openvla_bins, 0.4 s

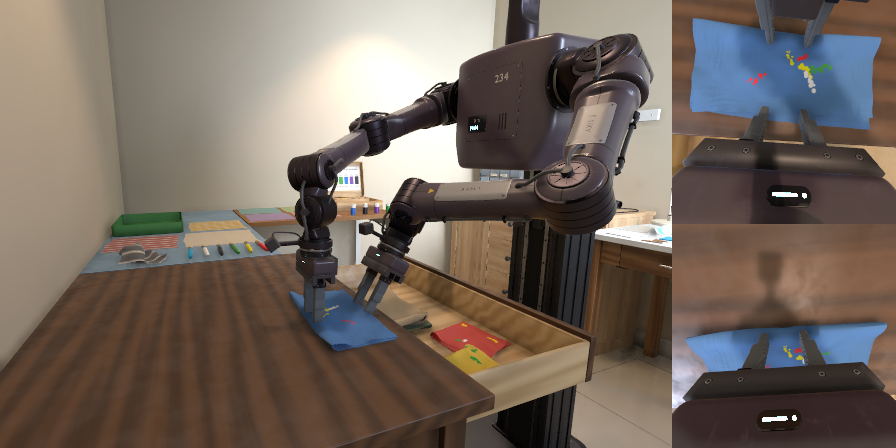R -47 179 773, -4 99 16, -39 -16 91, 44. L 62 173 819, -46 89 -4, -38 -15 91, 44. Base. Camera 451, 0 -99 -17

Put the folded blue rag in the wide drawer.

128 130 128 128 128 128 102 127 129 128 128 128 128 102 128 128 128
